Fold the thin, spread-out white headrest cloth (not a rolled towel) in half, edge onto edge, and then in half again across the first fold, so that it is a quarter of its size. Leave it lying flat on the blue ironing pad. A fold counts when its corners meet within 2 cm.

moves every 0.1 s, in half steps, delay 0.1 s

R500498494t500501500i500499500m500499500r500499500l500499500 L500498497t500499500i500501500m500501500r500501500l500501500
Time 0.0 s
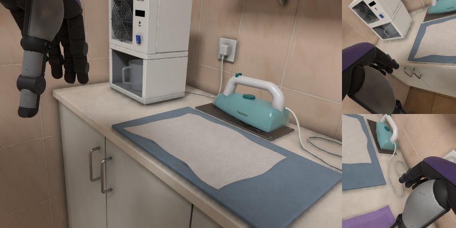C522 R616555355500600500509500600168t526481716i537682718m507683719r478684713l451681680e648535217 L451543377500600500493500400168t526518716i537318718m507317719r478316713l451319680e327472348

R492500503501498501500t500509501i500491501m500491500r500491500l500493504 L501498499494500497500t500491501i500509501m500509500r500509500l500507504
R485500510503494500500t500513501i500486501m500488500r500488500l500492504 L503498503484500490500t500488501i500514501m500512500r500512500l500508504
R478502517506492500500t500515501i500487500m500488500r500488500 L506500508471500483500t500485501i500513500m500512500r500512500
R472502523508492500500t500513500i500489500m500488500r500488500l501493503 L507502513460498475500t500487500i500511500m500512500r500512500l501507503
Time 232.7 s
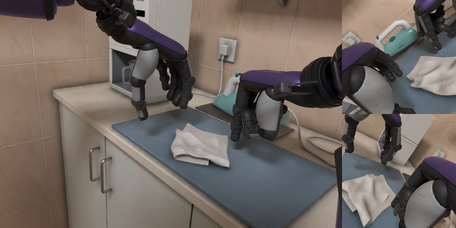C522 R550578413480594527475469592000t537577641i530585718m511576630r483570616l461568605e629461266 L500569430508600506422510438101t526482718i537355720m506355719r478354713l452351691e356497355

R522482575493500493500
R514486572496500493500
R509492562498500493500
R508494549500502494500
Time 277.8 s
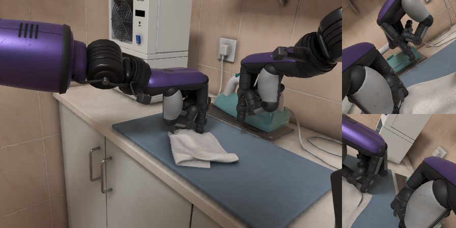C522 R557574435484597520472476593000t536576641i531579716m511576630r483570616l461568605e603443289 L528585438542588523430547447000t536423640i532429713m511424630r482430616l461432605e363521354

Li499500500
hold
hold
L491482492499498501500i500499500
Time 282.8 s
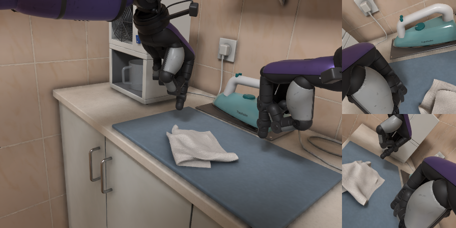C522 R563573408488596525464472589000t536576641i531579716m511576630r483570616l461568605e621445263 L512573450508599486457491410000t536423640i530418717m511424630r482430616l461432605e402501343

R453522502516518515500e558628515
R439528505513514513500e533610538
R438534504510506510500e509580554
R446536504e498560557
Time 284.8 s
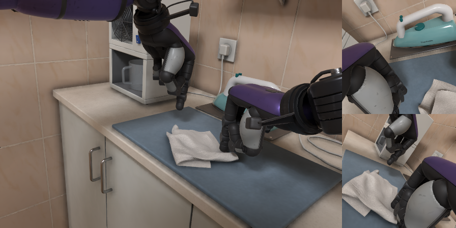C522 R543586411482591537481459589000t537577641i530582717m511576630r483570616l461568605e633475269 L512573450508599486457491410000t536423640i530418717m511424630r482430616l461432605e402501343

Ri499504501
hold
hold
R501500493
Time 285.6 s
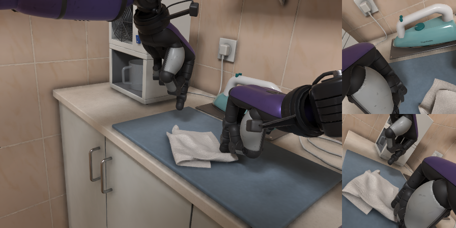C522 R543586409482591538481459589000t537577641i530584718m511576630r483570616l461568605e634475268 L512573450508599486457491410000t536423640i530418717m511424630r482430616l461432605e402501343

R500502480
R501502484
R498500490
hold
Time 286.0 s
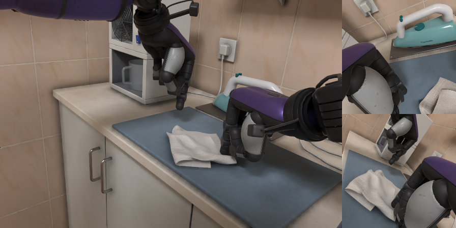C522 R543586406482591538481459589000t537577641i530585718m511576630r483570616l461568605e635477265 L512573450508599486457491410000t536423640i530418717m511424630r482430616l461432605e402501343

hold
hold
R500500492
R503500486
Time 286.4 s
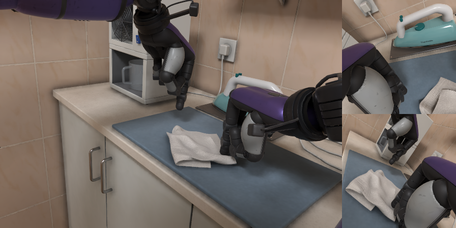C522 R543586406482591538481459589000t537577641i530585718m511576630r483570616l461568605e635476265 L512573450508599486457491410000t536423640i530418717m511424630r482430616l461432605e402501343

R503500480
R503500480
R503502483
R503502483
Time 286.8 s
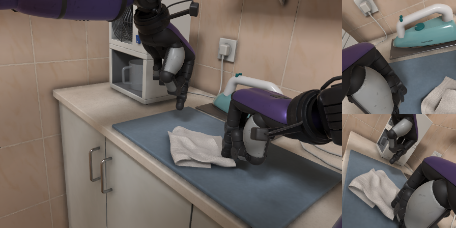C522 R543586403482591538481459589000t537577641i530584718m511576630r483570616l461568605e637477263 L512573450508599486457491410000t536423640i530418717m511424630r482430616l461432605e402501343

R501500484
hold
R501502496
hold
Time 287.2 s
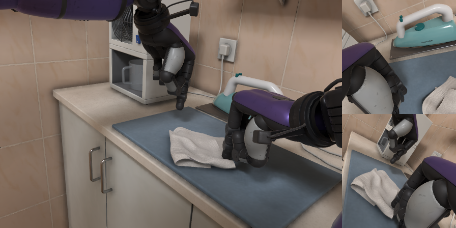C522 R543586401481591538481459589000t537577641i530585718m511576630r483570616l461568605e638478261 L512573450508599486457491410000t536423640i530418717m511424630r482430616l461432605e402501343

hold
R500500492
R497500486i500503500
R495500482
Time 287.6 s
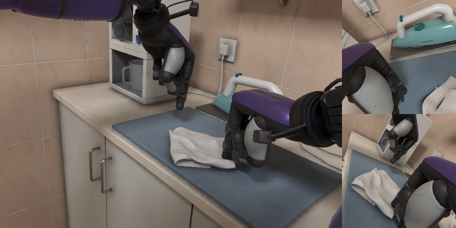C522 R543586400481591538481459589000t537577641i530585718m511576630r483570616l461568605e638477261 L512573450508599486457491410000t536423640i530418717m511424630r482430616l461432605e402501343

R495500479i499504501
R495500479i499506501
R494500480i499507502
R494500486
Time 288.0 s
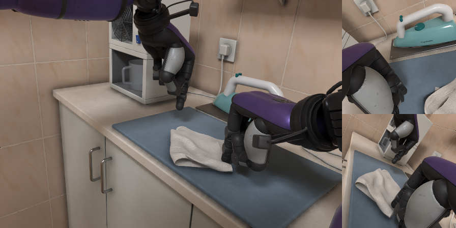C522 R542586397482591538481459589000t537577641i530584718m511576630r483570616l461568605e639478258 L512573450508599486457491410000t536423640i530418717m511424630r482430616l461432605e402501343

hold
Ri499505501
hold
Ri499506501
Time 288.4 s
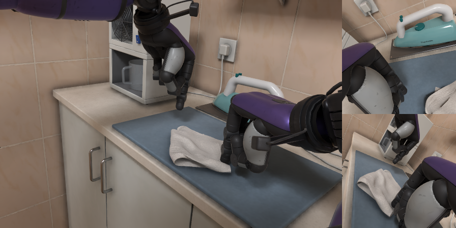C522 R541586396482591538481459589000t537577641i530585718m511576630r483570616l461568605e639478258 L512573450508599486457491410000t536423640i530418717m511424630r482430616l461432605e402501343

R498500493i499507502
R494502489
R490500485i499506501
R490500485
R490502485i499503500
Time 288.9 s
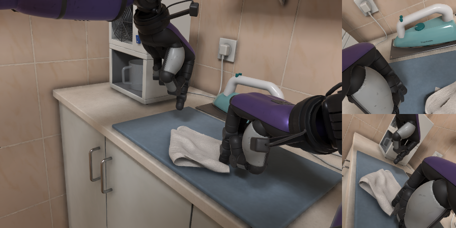C522 R540586394482591538481459589000t537577641i529588719m511576630r483570616l461568605e639478258 L512573450508599486457491410000t536423640i530418717m511424630r482430616l461432605e402501343

R490500485i499504501
R493500487
hold
hold
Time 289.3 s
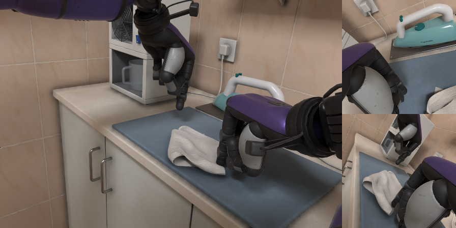C522 R538586392482591538481459589000t537577641i530587719m511576630r483570616l461568605e639479257 L512573450508599486457491410000t536423640i530418717m511424630r482430616l461432605e402501343

R501476499
R501458504
R505454532500498500500i500501500
R504464562i500499500
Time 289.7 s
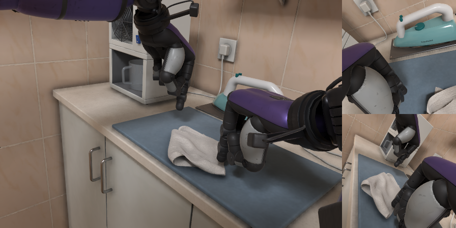C522 R538582392481591538481459589000t537577641i530586719m511576630r483570616l461568605e639476256 L512573450508599486457490410000t536423640i530418717m511424630r482430616l461432605e402501343

R503478581
R498488585i500501500
R496490585503502500500
R496494582 L496494487500500500500
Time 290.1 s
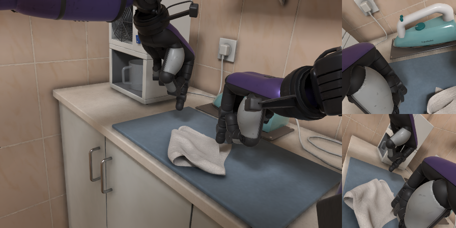C522 R539578408481592535479461590000t537577641i530584718m511576630r483570616l461568605e631468267 L512573450508599486457491410000t536423640i530418717m511424630r482430616l461432605e401501344

R495516559i500499500
R498536534i500498500
R499538513i500499500e501564540
R501526501e505556527
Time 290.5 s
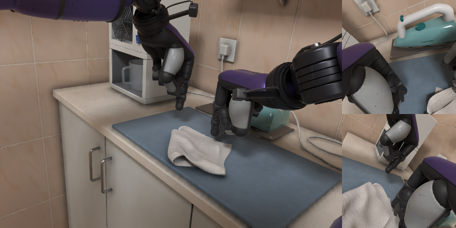C522 R538582422481592534479462590000t537577641i530583718m511576630r483570616l461568605e625468279 L512573450508599486457491410000t536423640i530418717m511424630r482430616l461432605e401501344

R499512496i500501500
hold
L494496489
hold
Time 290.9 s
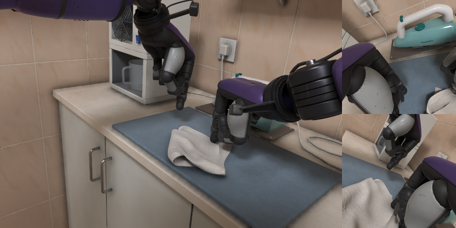C522 R538586423481591537480460589000t537577641i531581717m511576630r483570616l461568605e627474280 L512573450508599486457491410000t536423640i530418717m511424630r482430616l461432605e402501343

hold
hold
hold
R500500497
hold
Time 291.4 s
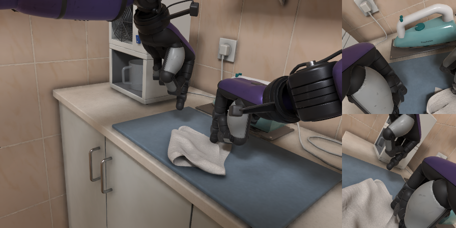C522 R538586423481591537481459589000t537576641i531580717m511576630r483570616l461568605e628475280 L512573450508599486457491410000t536423640i530418717m511424630r482430616l461432605e402501343

hold
R500500497
Ri499504501
hold
Ri499505502
Ri499506502
Ri499506502
